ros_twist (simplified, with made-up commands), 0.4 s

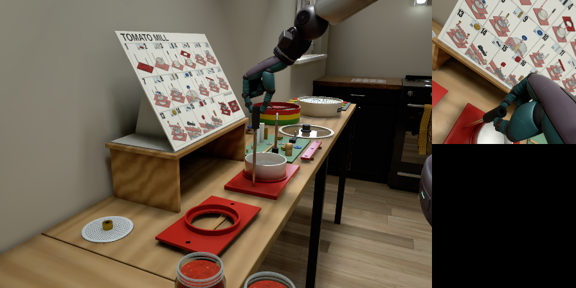R 538 -27 230, 2 2 -100, 100 1 2, 5, tips 15 32 124, 16 60 125, 6 45 63, -10 43 56, -22 42 51. Base. Camera 229 794 395, 44 -85 -29, -89 -46 0

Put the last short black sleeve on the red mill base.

twist: {linear: {x: -0.001, y: 0.000, z: -0.130}, angular: {x: 0.22, y: 0.00, z: 0.00}}
gripper: {position: 0.000}
thumb: {thumb_x: 0.000, thumb_y: 0.000, thumb_z: 0.000}
index: {index_x: 0.000, index_y: 0.000, index_z: 0.000}
middle: {middle_x: 0.000, middle_y: 0.000, middle_z: 0.000}
ring: {ring_x: 0.000, ring_y: 0.000, ring_z: 0.000}
little: {little_x: 0.000, little_y: 0.000, little_z: 0.000}
cmd_vel: {linear: {x: 0.000, y: 0.000}, angular: {z: 0.000}}
